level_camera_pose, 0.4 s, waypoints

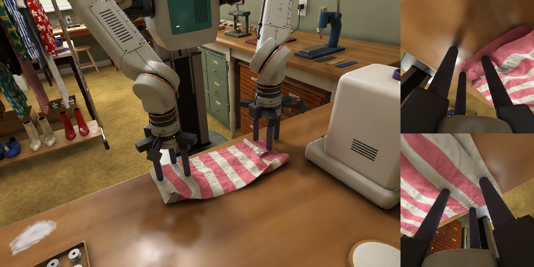R -113 428 499, 0 100 0, -81 0 -59, 67. L 162 427 602, 3 100 2, -6 2 -100, 54. Camera 1202, -5 54 84, 100 10 0
R472607375500600500419500441067 L540607401503600502494502400054

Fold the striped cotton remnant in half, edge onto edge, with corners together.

R472608375500600500420500441067 L542608402503600503494503400054
